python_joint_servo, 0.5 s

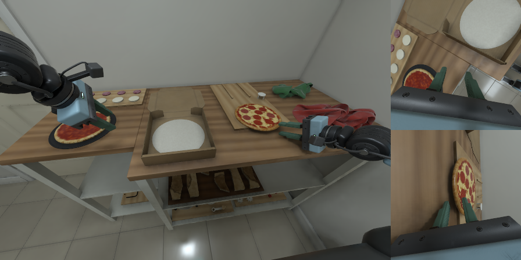R joints 110 92 -93 118 -103 15 -82, 542 -399 28, 80 37 -46, 42 18 89, 30. L joints 137 53 -89 112 -92 76 -13, 554 208 128, 42 -20 -89, -88 -31 -35, 44. Torso joints 347. Base. Camera 216 -11 373, 72 -10 -68, -13 -99 0
right.servo_j([1.919, 1.599, -1.616, 2.057, -1.803, 0.267, -1.424])
right.gripper.move(0.030)
left.servo_j([2.387, 0.917, -1.559, 1.954, -1.612, 1.326, -0.228])
left.gripper.move(0.044)
torso.move(0.347)
base.move(0.000, 0.000, 0.000)

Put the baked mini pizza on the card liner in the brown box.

right.servo_j([1.919, 1.519, -1.596, 2.004, -1.862, 0.293, -1.350])
